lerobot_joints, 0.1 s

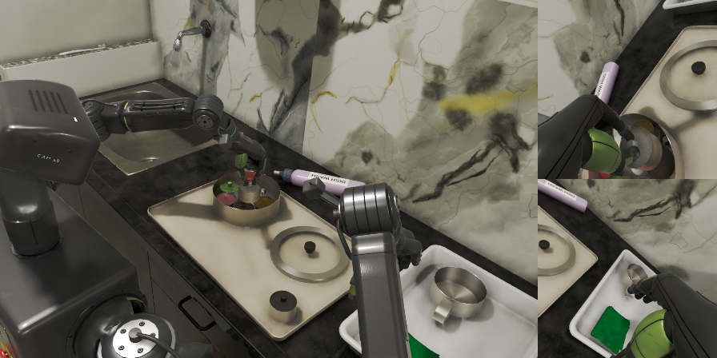R joints 93 76 -51 117 -95 98 -142, 406 -348 239, 0 0 -100, 100 0 0, 96, tips 15 -12 123, 21 106 124, 4 106 125, -13 107 122, -28 104 102. L joints 95 36 -82 91 79 -67 27, 569 101 127, -1 0 -100, -87 49 1, 0, tips 15 -37 125, 16 -59 126, 7 -45 64, -10 -43 57, -22 -41 52. Torso joints 333. Base. Camera -123 -557 768, 63 54 -55, 68 -73 6
{"right_j1.pos": 92.6, "right_j2.pos": 76.2, "right_j3.pos": -51.2, "right_j4.pos": 116.8, "right_j5.pos": -94.6, "right_j6.pos": 98.1, "right_j7.pos": -142.4, "right_grip.pos": 100, "right_thumb_x.pos": 14.9, "right_thumb_y.pos": -12.0, "right_thumb_z.pos": 123.1, "right_index_x.pos": 21.1, "right_index_y.pos": 105.6, "right_index_z.pos": 124.2, "right_middle_x.pos": 3.9, "right_middle_y.pos": 106.3, "right_middle_z.pos": 125.3, "right_ring_x.pos": -12.5, "right_ring_y.pos": 106.7, "right_ring_z.pos": 121.6, "right_little_x.pos": -28.1, "right_little_y.pos": 104.4, "right_little_z.pos": 102.2, "left_j1.pos": 95.4, "left_j2.pos": 36.4, "left_j3.pos": -82.5, "left_j4.pos": 90.8, "left_j5.pos": 78.9, "left_j6.pos": -67.4, "left_j7.pos": 27.4, "left_grip.pos": 0, "left_thumb_x.pos": 14.9, "left_thumb_y.pos": -36.6, "left_thumb_z.pos": 124.7, "left_index_x.pos": 15.7, "left_index_y.pos": -58.8, "left_index_z.pos": 125.7, "left_middle_x.pos": 6.7, "left_middle_y.pos": -44.6, "left_middle_z.pos": 64.2, "left_ring_x.pos": -10.4, "left_ring_y.pos": -42.6, "left_ring_z.pos": 56.8, "left_little_x.pos": -21.7, "left_little_y.pos": -41.5, "left_little_z.pos": 51.7, "t1.pos": 333.3, "forward.pos": 0.0, "left.pos": 0.0, "turn_left.pos": 0.0}

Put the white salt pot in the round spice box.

{"right_j1.pos": 92.5, "right_j2.pos": 76.2, "right_j3.pos": -51.2, "right_j4.pos": 116.8, "right_j5.pos": -94.6, "right_j6.pos": 98.1, "right_j7.pos": -142.4, "right_grip.pos": 100, "right_thumb_x.pos": 14.9, "right_thumb_y.pos": -12.0, "right_thumb_z.pos": 123.1, "right_index_x.pos": 21.1, "right_index_y.pos": 105.6, "right_index_z.pos": 124.2, "right_middle_x.pos": 3.9, "right_middle_y.pos": 106.3, "right_middle_z.pos": 125.3, "right_ring_x.pos": -12.6, "right_ring_y.pos": 106.7, "right_ring_z.pos": 121.6, "right_little_x.pos": -28.2, "right_little_y.pos": 104.3, "right_little_z.pos": 102.2, "left_j1.pos": 94.8, "left_j2.pos": 37.5, "left_j3.pos": -82.1, "left_j4.pos": 85.8, "left_j5.pos": 78.5, "left_j6.pos": -67.1, "left_j7.pos": 24.9, "left_grip.pos": 0, "left_thumb_x.pos": 15.9, "left_thumb_y.pos": -45.2, "left_thumb_z.pos": 121.9, "left_index_x.pos": 16.8, "left_index_y.pos": -50.4, "left_index_z.pos": 123.2, "left_middle_x.pos": 6.7, "left_middle_y.pos": -44.7, "left_middle_z.pos": 64.1, "left_ring_x.pos": -10.6, "left_ring_y.pos": -42.4, "left_ring_z.pos": 56.8, "left_little_x.pos": -21.1, "left_little_y.pos": -40.6, "left_little_z.pos": 52.5, "t1.pos": 333.3, "forward.pos": -0.2, "left.pos": 0.0, "turn_left.pos": 0.0}
